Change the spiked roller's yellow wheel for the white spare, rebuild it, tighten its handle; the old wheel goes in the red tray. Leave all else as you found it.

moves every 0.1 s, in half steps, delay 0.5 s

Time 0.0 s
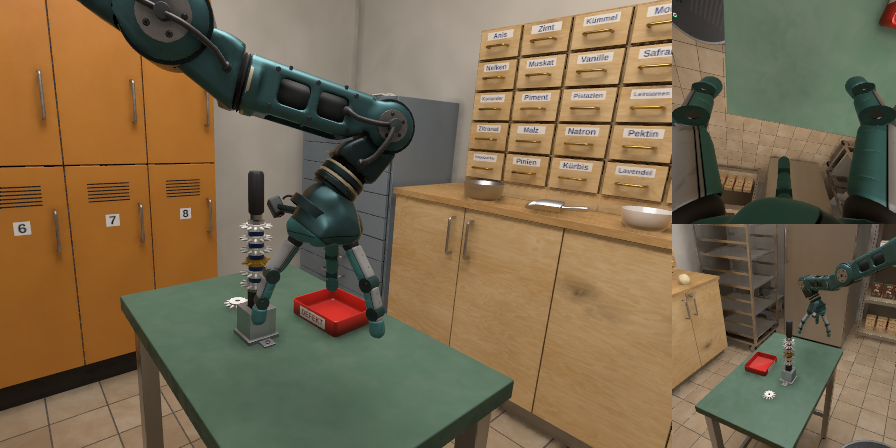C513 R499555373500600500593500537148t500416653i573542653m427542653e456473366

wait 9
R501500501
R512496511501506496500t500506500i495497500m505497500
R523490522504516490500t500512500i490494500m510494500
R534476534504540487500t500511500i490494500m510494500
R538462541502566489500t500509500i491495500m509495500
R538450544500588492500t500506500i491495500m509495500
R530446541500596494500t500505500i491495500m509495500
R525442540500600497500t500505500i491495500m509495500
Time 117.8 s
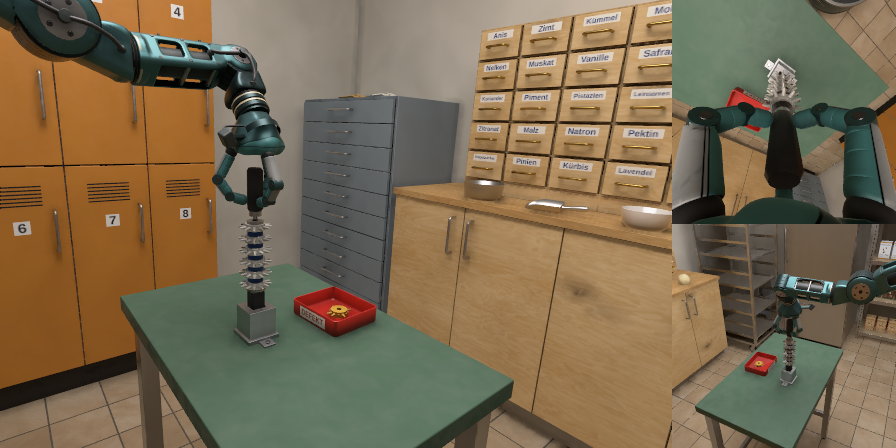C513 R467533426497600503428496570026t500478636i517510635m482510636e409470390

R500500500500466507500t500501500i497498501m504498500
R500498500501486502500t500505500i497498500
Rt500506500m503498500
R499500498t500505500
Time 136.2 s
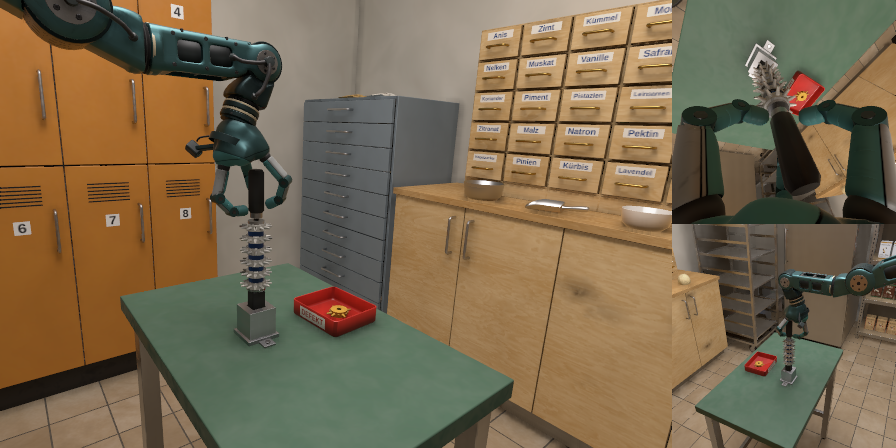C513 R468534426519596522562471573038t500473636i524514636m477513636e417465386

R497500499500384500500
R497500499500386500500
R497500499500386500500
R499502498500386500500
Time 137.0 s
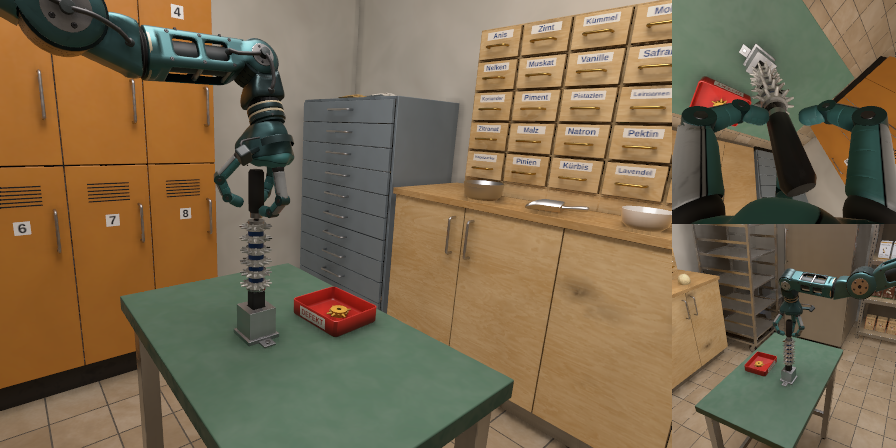C513 R466534426476595517423470556038t500473636i524514636m477513636e415467386

R499500498500486500500i498499502m502499502
Rt500504498i495497498m505497498
R497500499500500500500t500515492i484491488m516491488
Rt500516492i483490487m517490487
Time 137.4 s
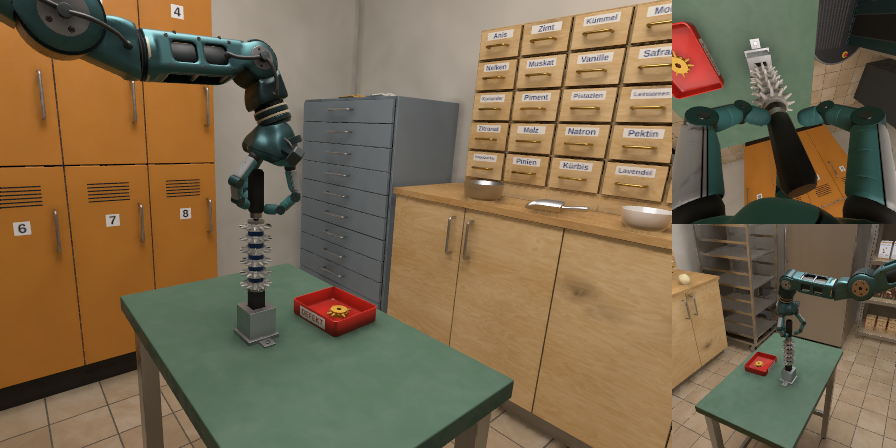C513 R466534426470595497405470492033t500475636i521512635m479512635e415468385

Ri485491489
Rt500515492i484491489
Ri485491489
R497498499499504503500t500513492i487492490m514492490
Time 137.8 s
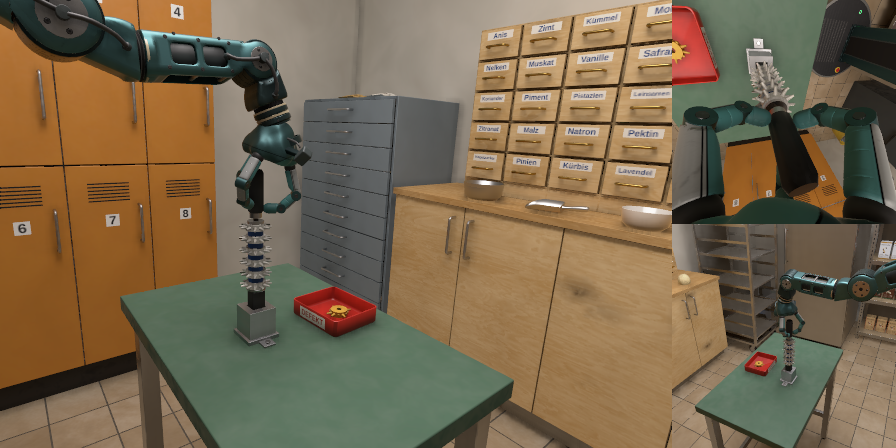C513 R466534425471596494406470481026t500476635i517510635m483510635e414469385

R497500499499526503500
R499500498501552502500t500514492i486492489m515491489
R499500498500584500500
R497500499499610503500t500513492i487492490m514492489
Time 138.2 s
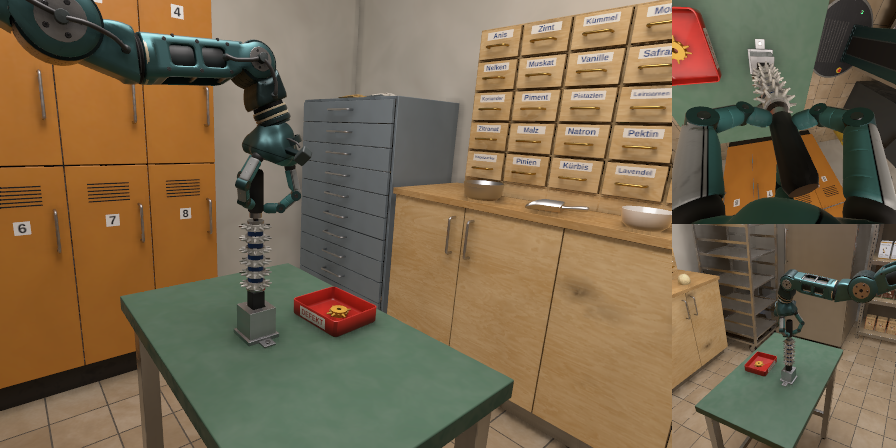C513 R466535425472596494406472481024t500476636i516509635m484509635e414470384

R498500501499622503500t500513493i487493491m513493490
R498500501501626502500t500512493i488493491m512493491
R499500503500624500500i488493492
R499500503501624502500i489493492
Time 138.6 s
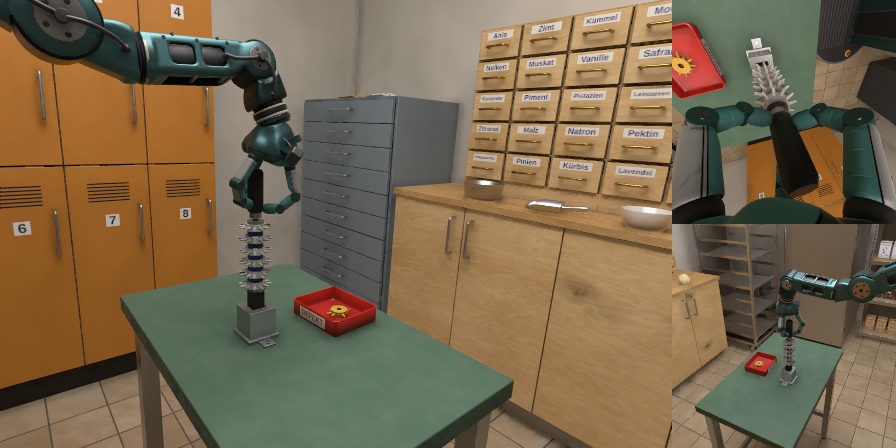C513 R466535426471596502404471505024t500477636i516509635m484509635e414470385

R501500502501624502500
R503500501501624502500m511493492
R503500501501626502500t500511494
R503500501503626501500
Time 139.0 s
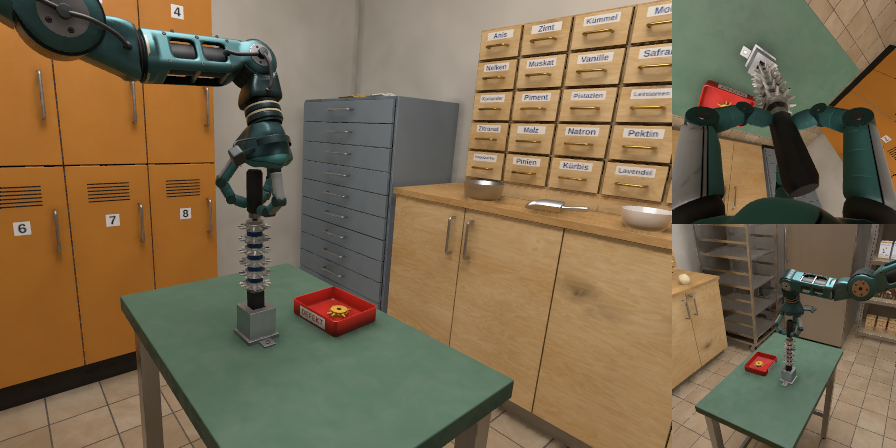C513 R466535426483596523442471576024t500477636i516509635m484509635e414469385

R502500499502624499500
R502500499502624499500
R502500499502624499500i490494493m511494492
R503500498502626499500
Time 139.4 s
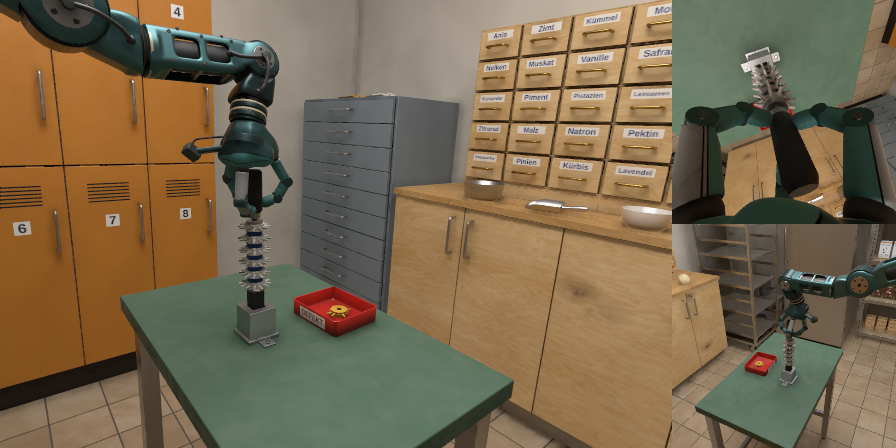C513 R467535427507596528522471593024t500477636i516509635m484509635e416466386

R503500498502626499500
R503500498502624499500
R501500497502624499500
R501500497502626499500
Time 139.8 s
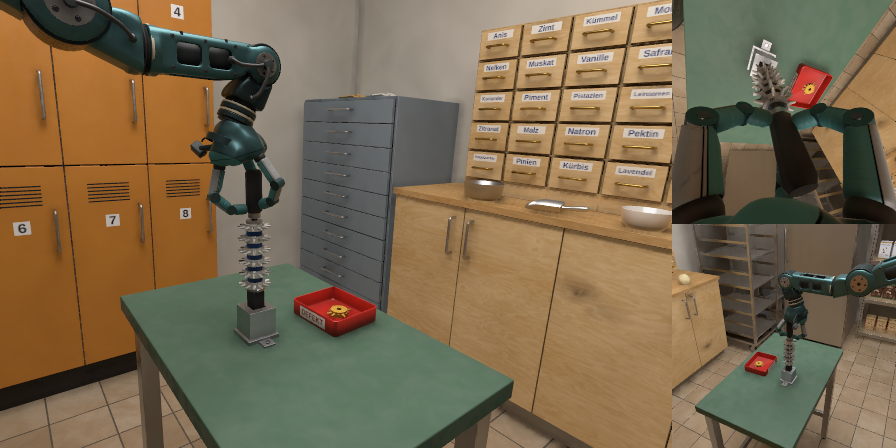C513 R468535426527596512586471542024t500476636i516509635m484509635e416465386

R499500498502626499500
R499500498499624498500m510494493
R499500498499624498500i490494494
R499500498499620498500
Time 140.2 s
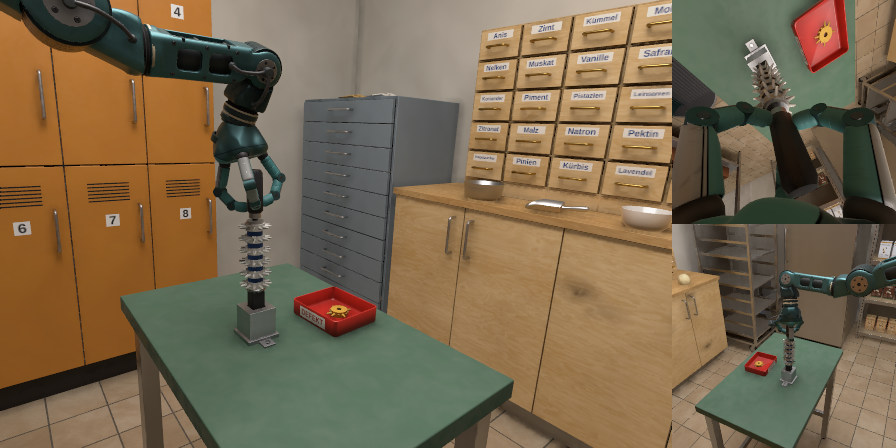C513 R468535425526596487587471459024t500476636i516509635m484509635e416466386

R497500499500600500500i491494494
R497500499500574500500t500508495i493496495m508495494
R497500499499540498500t500503498i497498498m503498498
R497500499499512498500t500499500i501500500m499500500
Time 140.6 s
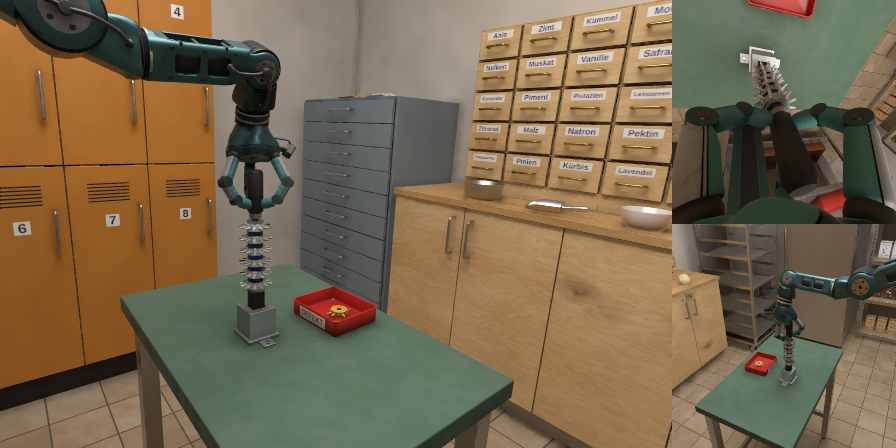C513 R467535425506596471522471407024t500476636i516509635m484509635e416468384

R497500499498480501500
R498500501498452501500t500498500i501501500m499501500
R500500500498422501500t500497500i502501500m498501500
R500500500500398500500t500495500i505503500m494503500
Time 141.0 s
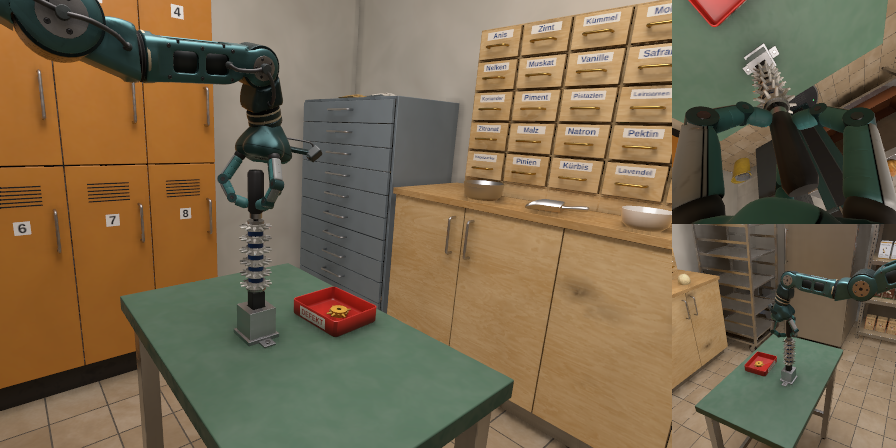C513 R467535425488596474462471412024t500476636i516509635m484509635e415469384

R501500502500386500500i506503500
R501500502500386500500t500500501i505503501
R501498502500386500500i502501501m498501501
R503498501500386500500
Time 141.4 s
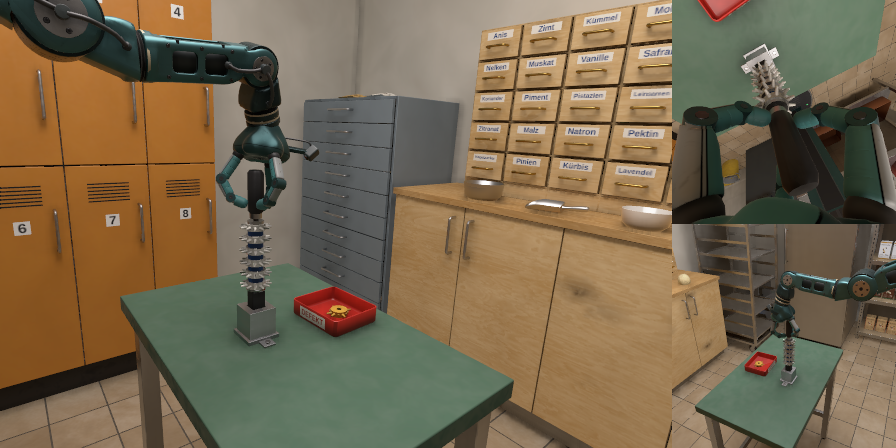C513 R467535424494596471480471407028t500474636i518510636m482510636e415469384

R503500501498384501500t500501500
R500500500498384501500
R498500501499386503500
R499500503501386502500
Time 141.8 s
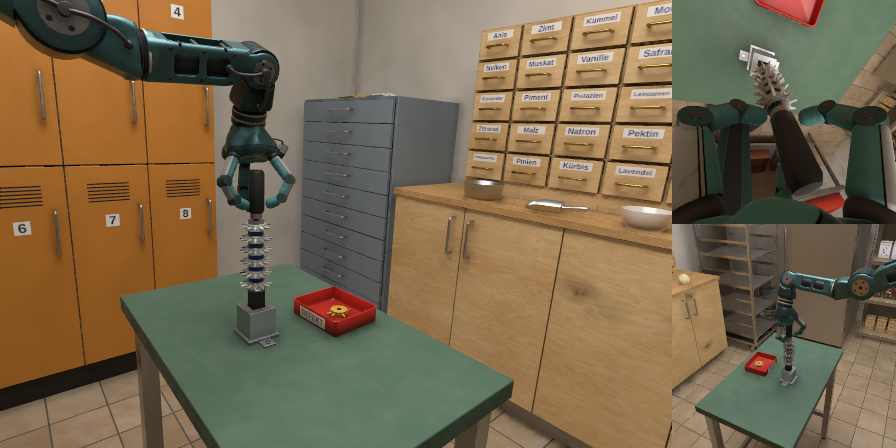C513 R467535425516595475553470420038t500471636i524514636m477513636e415468385

R501498502500384500500
R498500501500384500500
R498500501498386501500
R497500502498386501500
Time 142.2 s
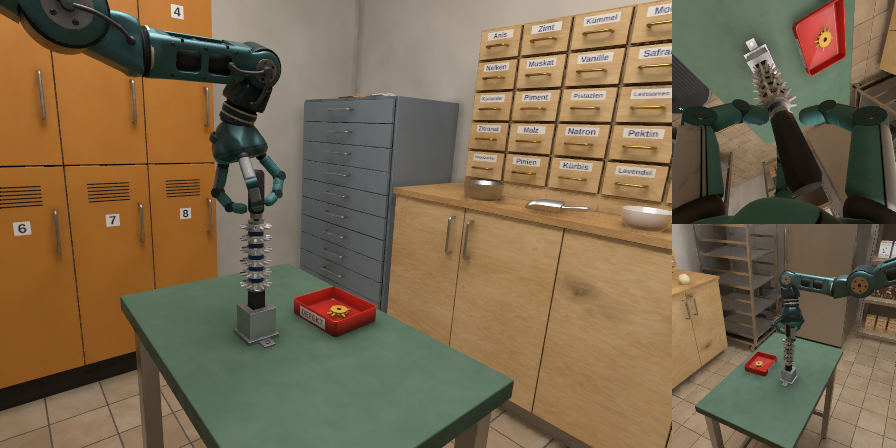C513 R468535425529595495594470485038t500473637i524514636m477514637e416467385

R498498504500384500500
R497502502500384500500
R498500501500384500500
R498500501500384500500
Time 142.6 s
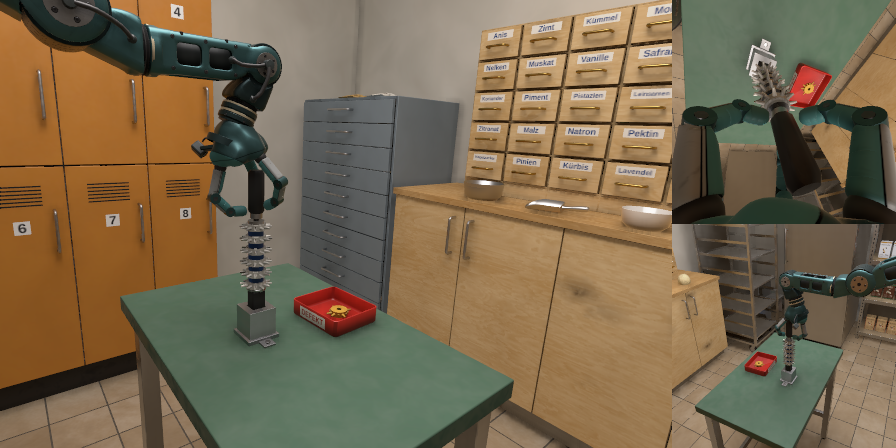C513 R468535426523596518576470558038t500473637i524514636m477514637e416466386

R498500501499384498500
R497500499499386498500
R497500499500386500500
R499500498500384500500
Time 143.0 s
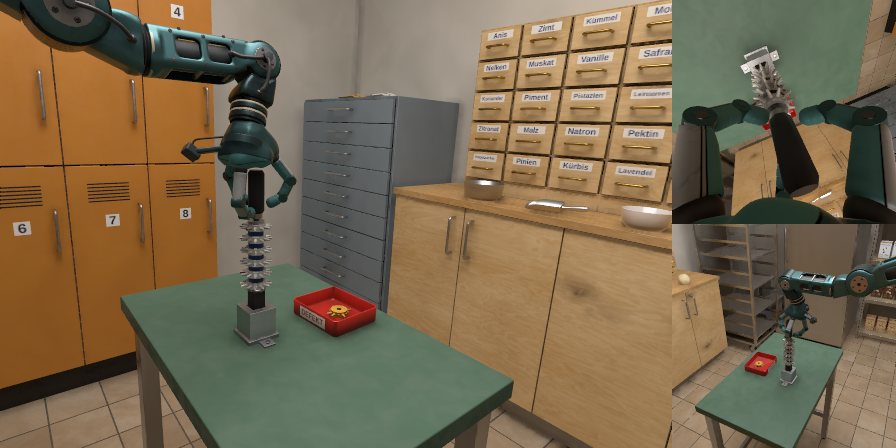C513 R467535427502596529509471595038t500473637i524514636m477514637e416466386

R501500497500384500500
R499500498500390500500t500503500i498499500m503498500
R499500498500410500500t500503498i497498498m504498498
R501500497499432498500t500508496i489494494m511494494
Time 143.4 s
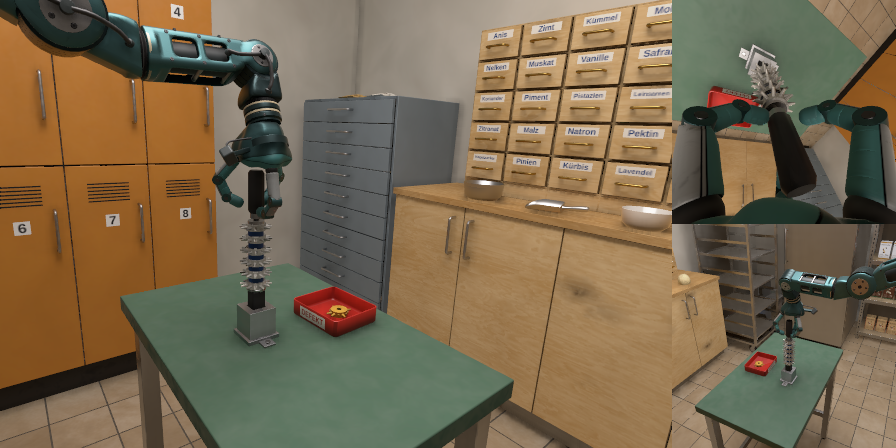C513 R466535427480596522436471571038t500473637i524514636m477514637e415467386

R500500500500462500500t500514492i481489487m518489487
R500500500500484500500t500519487i476486480m524486479
Rt500519488m522487481
hold
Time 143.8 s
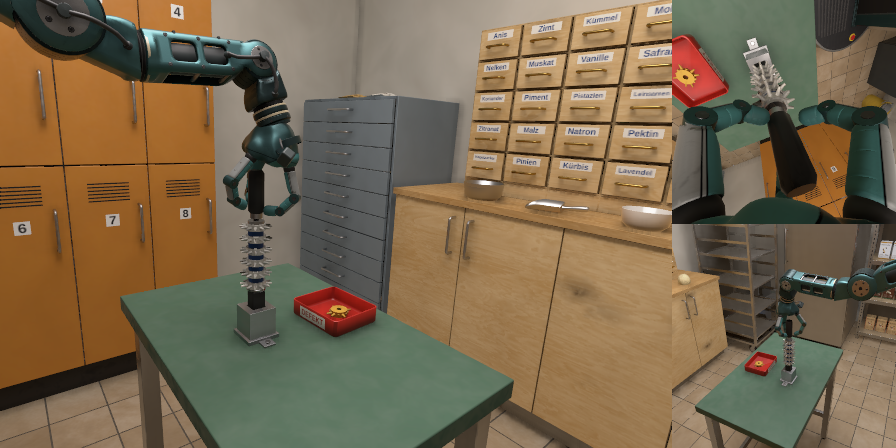C513 R466535426470595501405470504035t500474637i523513636m478513637e415469385

Rt500516490i482489486m518489485
Rt500512492i486492490m514492489
R496500498499506503500t500513491i484491488m516491488
R496500498499526503500t500515490i483490486m517490486
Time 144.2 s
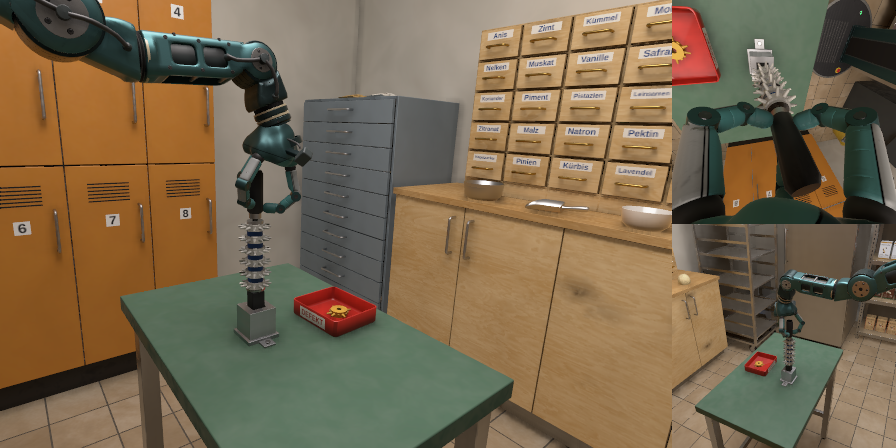C513 R466535426472596494406471481024t500478634i517510633m483510633e414469385

R497500499499552503500
R497500499501586502500t500514491i483490487
R496500500500610500500m516490487
R497500499498622501500t500513492i485491489m514491489
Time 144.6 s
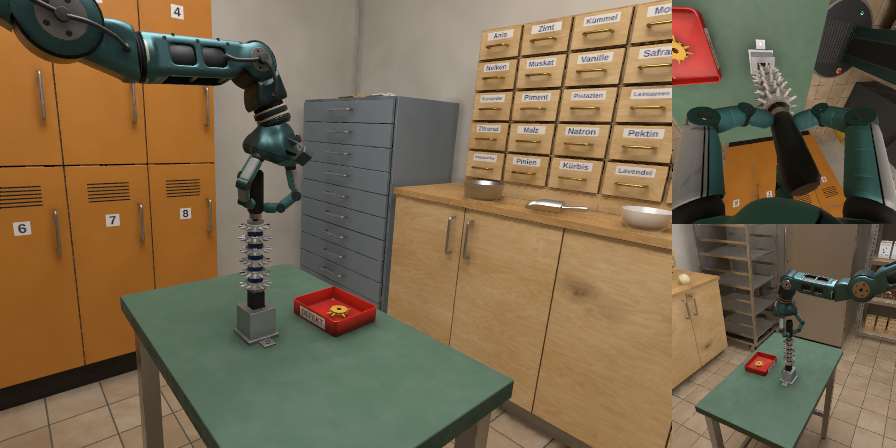C513 R466535426472596494406472481024t500478635i517510634m484510634e414470385

R498500501499624503500i485491489m515491489
R499500503501624502500t500514491i484490488m516490488
R499500503501624502500t500512493i486491490m513492490
R499500503501624502500t500510494i488492492m511493492
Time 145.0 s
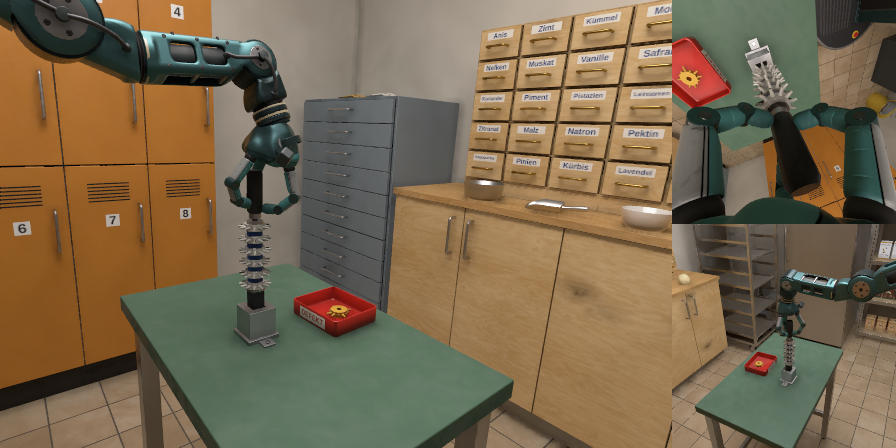C513 R466535426472596508407471524024t500478635i517510633m484509634e414469385

R501500502501626502500t500512493i486491490m513492490
R503500501501626502500t500510494i488492492m511493492
R503500501502624499500t500512493i486491490m513492490
R503500501502624499500t500509495i490493493m509494493
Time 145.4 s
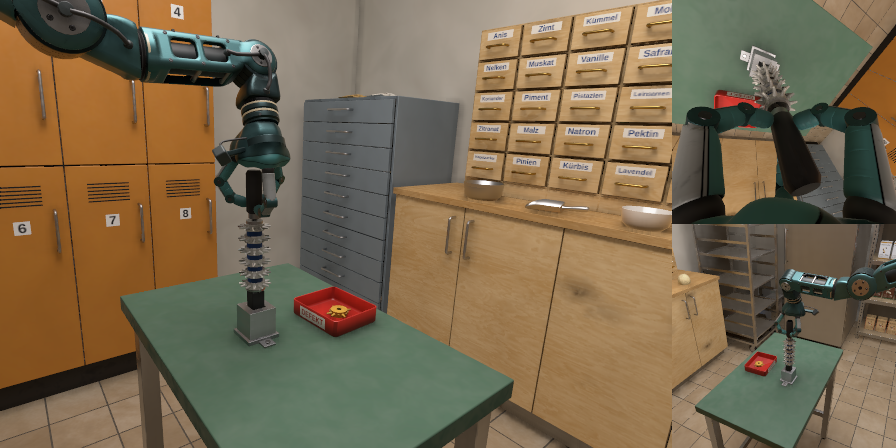C513 R467535426488596526460471587024t500478635i517510634m484509634e415468386

R502500499502624499500i490493493m509494493
R503500498503626501500i490493493m509494494
R503500498502626499500t500510494i489493492m510493492
R503500498502624499500t500511493i487491490m512492491
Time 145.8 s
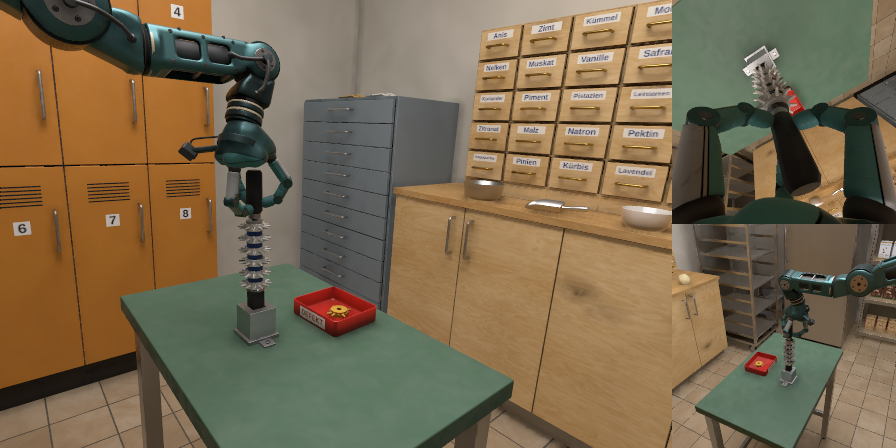C513 R467535427513596526543471586024t500478635i517510634m484509634e416465386

R502500499502624499500t500513492i485490489m514491489
R501500497502626499500t500510494i489493492m510493492
R501500497502624499500t500509494i490493493m509494493
R501500497501624497500i491493493m509494493
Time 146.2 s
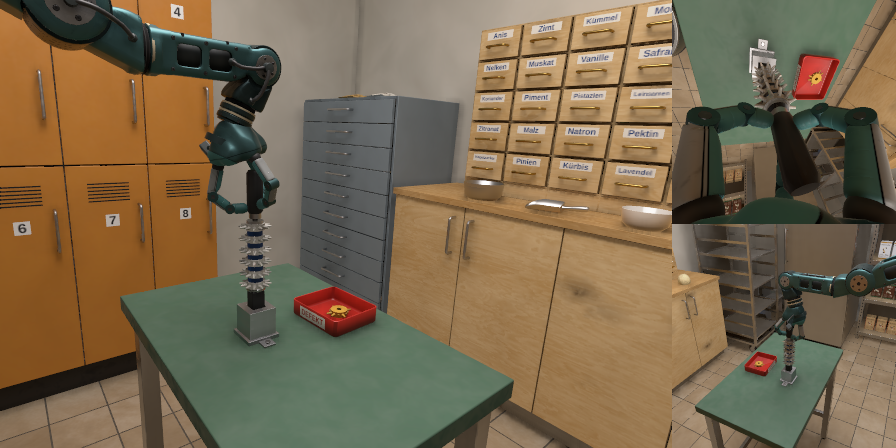C513 R468535426529596506593471521024t500478635i517510634m483510634e416465386

R501500497499626498500i489492492m510493493
R497500499500626500500i490493493m509493494
R497500499500620500500t500511493i488491491m511492491
R497500499499598498500t500513492i486490489m514491489
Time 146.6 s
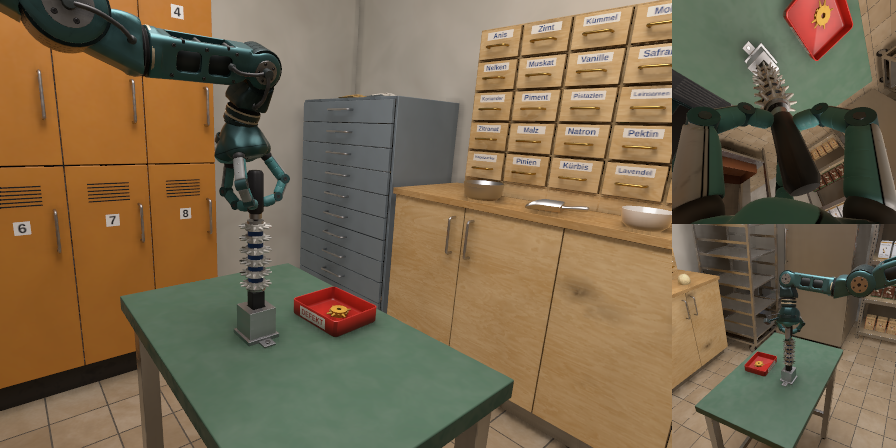C513 R468535425523596482575471441024t500478635i517510634m483510634e416466385

R497500499499572498500t500510494i488492492m511492492
R497500499499540498500t500503498i496497497m504497497
Rt500499500i500500501m499500500
R497500499500482500500t500498500i501501500m499501500
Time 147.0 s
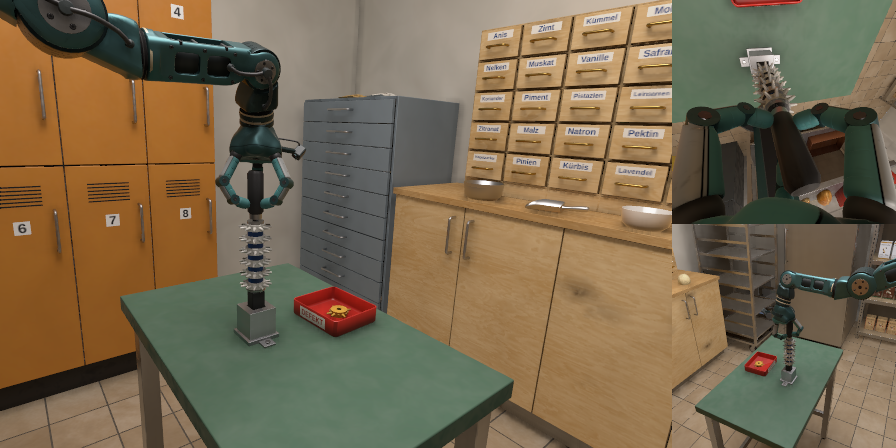C513 R467535425500596471501471404024t500478635i517510634m483510634e416468385

R499500498498452501500t500498500i501501500m498501500
R499502498498420501500t500497500i502501500m498501500
R500500500500398500500t500496500i503502500m497502500
R501500502500388500500m498501500
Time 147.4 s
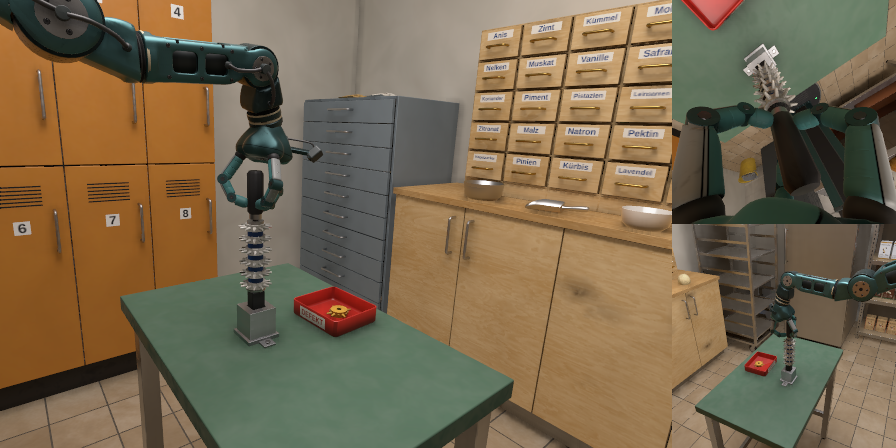C513 R467535425488596474460471413025t500478635i518510634m483510634e415469384

R503498501500386500500t500499500i501501500m498501500
R501498502500384500500t500500501m498501501
R501500502500384500500i501501501m498501501
R501500502498384501500t500500501m498501501
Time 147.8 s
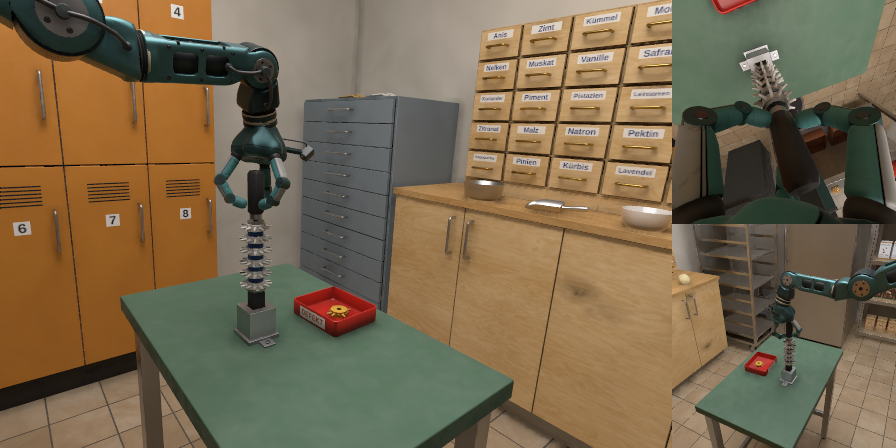C513 R467535424499595470497470405030t500475635i520511634m481511635e415469384

R501500502498386501500i502501502
R501500502498386501500m499501501
R501500502500384500500
R499498503501384502500
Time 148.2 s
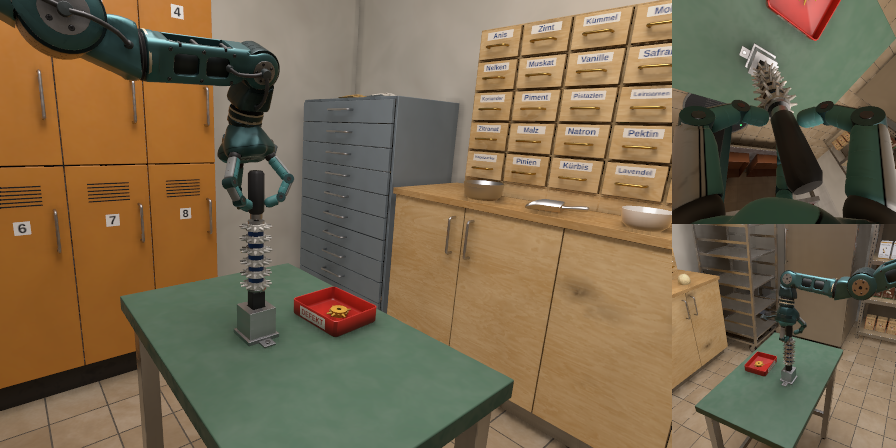C513 R468535425521596479568470433035t500473635i522512634m479512635e415468385

R498500501498386501500
R498498501498386501500
R497500502498384501500
R498500501500384500500
